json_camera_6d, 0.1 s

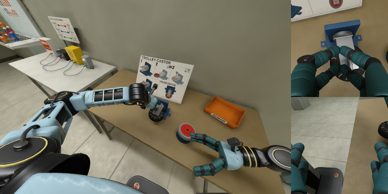R 196 216 381, -90 15 42, 26 -59 76, 112, tips 19 -66 131, 19 66 131, -19 66 131, -19 -66 131. L 51 43 580, 37 25 89, 77 45 -45, 0, tips 18 7 130, 19 -6 131, -19 -6 130, -19 7 130. Base. Camera 1435, 0 -70 -71
{"right": {"position": [0.196, 0.216, 0.381], "rotation": [-0.359, -0.792, -0.494, 0.259, -0.592, 0.763], "gripper": 0.112, "thumb": [0.019, -0.066, 0.131], "index": [0.019, 0.066, 0.131], "middle": [-0.019, 0.066, 0.131], "ring": [-0.019, -0.066, 0.131]}, "left": {"position": [0.051, 0.043, 0.580], "rotation": [0.517, -0.856, 0.022, 0.770, 0.454, -0.449], "gripper": 0.000, "thumb": [0.018, 0.007, 0.130], "index": [0.019, -0.006, 0.131], "middle": [-0.019, -0.006, 0.130], "ring": [-0.019, 0.007, 0.130]}, "base": [0.000, 0.000, 0.000]}

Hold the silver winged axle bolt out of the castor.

{"right": {"position": [0.196, 0.216, 0.381], "rotation": [-0.358, -0.792, -0.494, 0.259, -0.593, 0.762], "gripper": 0.112, "thumb": [0.019, -0.066, 0.131], "index": [0.019, 0.066, 0.131], "middle": [-0.019, 0.066, 0.131], "ring": [-0.019, -0.066, 0.131]}, "left": {"position": [0.053, 0.044, 0.580], "rotation": [0.542, -0.836, 0.084, 0.770, 0.454, -0.448], "gripper": 0.003, "thumb": [0.018, 0.013, 0.131], "index": [0.019, -0.012, 0.131], "middle": [-0.019, -0.014, 0.131], "ring": [-0.019, 0.013, 0.131]}, "base": [0.000, 0.000, 0.000]}
